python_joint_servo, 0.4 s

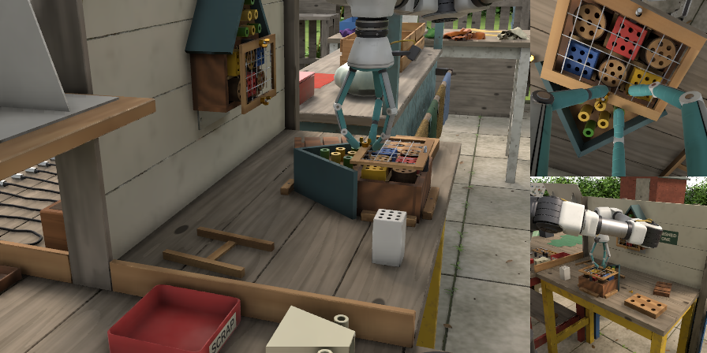R joints 61 65 -60 111 -101 98 167, 434 -279 976, 0 0 -100, 56 83 0, 32, tips 0 -23 200, 19 11 199, -19 11 200. Torso joints 420. Base. Camera 738 821 1310, -9 -94 -34, -99 10 -2
arm.servo_j([1.064, 1.129, -1.039, 1.945, -1.756, 1.703, 2.907])
arm.gripper.move(0.032)
arm.move_thumb(0.000, -0.023, 0.200)
arm.move_index(0.019, 0.011, 0.199)
arm.move_middle(-0.019, 0.011, 0.200)
torso.move(0.420)
base.move(0.000, 0.000, 0.000)

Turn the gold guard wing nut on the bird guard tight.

arm.servo_j([1.067, 1.144, -1.042, 1.954, -1.747, 1.699, 2.731])
arm.gripper.move(0.029)
arm.move_thumb(0.000, -0.018, 0.198)
arm.move_index(0.020, 0.011, 0.199)
